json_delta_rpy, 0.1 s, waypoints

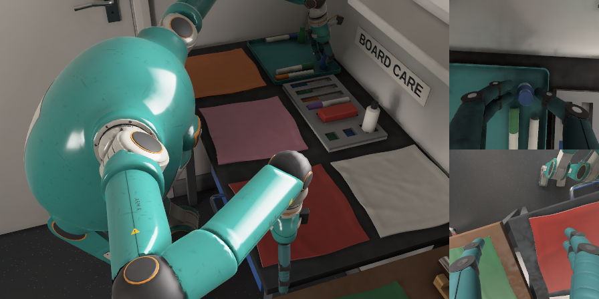R 370 -300 870, -1 0 -100, -13 99 0, 126, tips 0 -75 146, 12 74 147, -12 74 147. L 543 500 840, 28 11 -95, 37 -93 0, 33, tips 0 25 145, 12 -25 147, -12 -24 146. Base. Camera 306 -811 1622, -6 73 -68, 100 7 -1

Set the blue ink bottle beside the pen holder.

{"right": {"position": {"x": -0.5, "y": 0.5, "z": 0.4}, "rotation": {"roll": 0.0, "pitch": 0.0, "yaw": -0.5}}, "left": {"position": {"x": -0.1, "y": 0.2, "z": 0.3}, "rotation": {"roll": -0.5, "pitch": 0.5, "yaw": 0.0}, "grip": 0.19, "thumb": {"thumb_x": 0.0, "thumb_y": -5.0, "thumb_z": 0.0}, "index": {"index_x": 0.0, "index_y": 5.0, "index_z": 0.0}, "middle": {"middle_x": 0.0, "middle_y": 5.0, "middle_z": 0.0}}, "base": {"forward": -0.7, "left": -0.1, "turn_left": 0.0}}
